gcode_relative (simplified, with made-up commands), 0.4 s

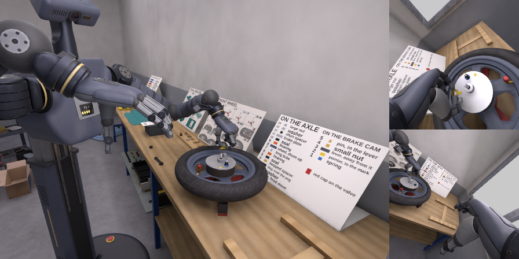R 470 -241 367, 21 14 -97, 79 55 26, 96, tips 15 -11 124, 21 103 125, 4 105 126, -13 105 122, -28 103 103. L 567 223 159, 1 -2 -100, -88 47 -2, 7, tips 17 -30 107, 18 -61 108, 6 -44 65, -10 -43 57, -22 -41 52. Base. Camera 694 -568 523, -29 89 -34, 95 32 2

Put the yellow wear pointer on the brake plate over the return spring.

T2 G91 G1 X25.8 Y-36.9 Z-7.1 A-0.2 B-0.1 C3.5 S0.0
